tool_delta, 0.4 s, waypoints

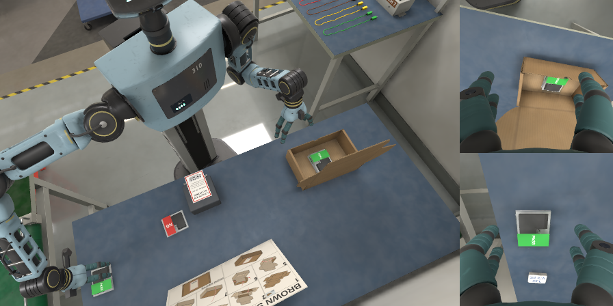R -550 926 -53, 1 100 1, 94 -1 34, 104, tips 19 -60 131, 19 60 131, -19 60 131, -19 -60 131. L 185 843 456, 15 96 -22, 85 -1 53, 112, tips 19 66 132, 19 -66 131, -19 -66 131, -19 66 131. Base. Camera 1811, -6 92 40, 100 7 0

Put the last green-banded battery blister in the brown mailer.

R489489509501499500499i500500500m500500500r500501500 L500501500i500500500m500500500r500500500
